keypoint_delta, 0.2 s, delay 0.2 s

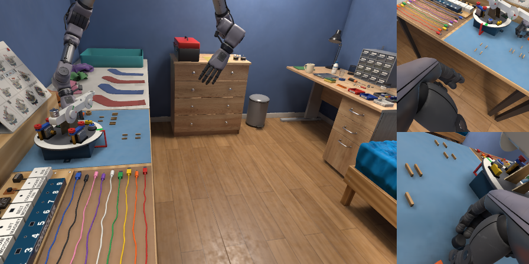R -570 553 1100, 2 100 -3, 66 -4 -75, 27, tips 16 24 124, 22 66 125, 5 66 125, -11 40 67, -27 37 60. L 57 300 1216, -36 81 47, 40 -32 86, 96, tips 15 12 123, 26 -105 124, 5 -106 125, -16 -106 122, -40 -102 103. Base. Camera 568, 2 46 89, 100 -5 0

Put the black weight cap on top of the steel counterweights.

R501501500514499482486500514t500506500i500493500m500492500r500501500l500500500 L500500500 B500500500
